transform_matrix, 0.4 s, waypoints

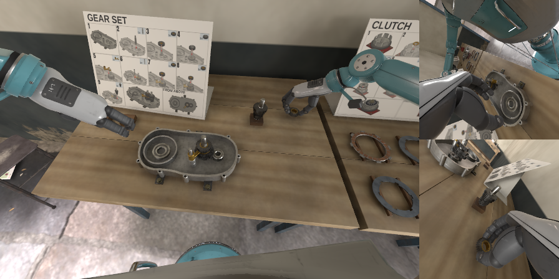R 560 -358 34, 6 -2 -100, 49 87 1, 29, tips 16 23 124, 24 66 125, 6 67 125. L 422 178 185, 31 -6 -95, 34 94 5, 47, tips 15 -16 125, 24 -78 126, 6 -78 126. Base. Head -6 55. Camera 161 -8 478, 57 -6 -82, -11 -99 0
right matrix: -0.868 0.493 0.058 0.560 0.492 0.870 -0.024 -0.358 -0.062 0.008 -0.998 0.034; gripper: 0.029; thumb: 0.016 0.023 0.124; index: 0.024 0.066 0.125; middle: 0.006 0.067 0.125
left matrix: -0.888 0.338 0.313 0.422 0.336 0.940 -0.063 0.178 -0.315 0.049 -0.948 0.185; gripper: 0.047; thumb: 0.015 -0.016 0.125; index: 0.024 -0.078 0.126; middle: 0.006 -0.078 0.126
base: 0.000 0.000 0.000
head: -0.112 0.963

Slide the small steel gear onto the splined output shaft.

right matrix: -0.850 0.431 0.303 0.517 0.448 0.894 -0.016 -0.253 -0.278 0.122 -0.953 0.125; gripper: 0.014; thumb: 0.016 0.038 0.121; index: 0.022 0.059 0.124; middle: 0.006 0.060 0.123
left matrix: -0.888 0.338 0.313 0.422 0.336 0.940 -0.063 0.178 -0.316 0.050 -0.948 0.185; thumb: 0.015 -0.015 0.125; index: 0.024 -0.078 0.125
head: -0.110 0.962
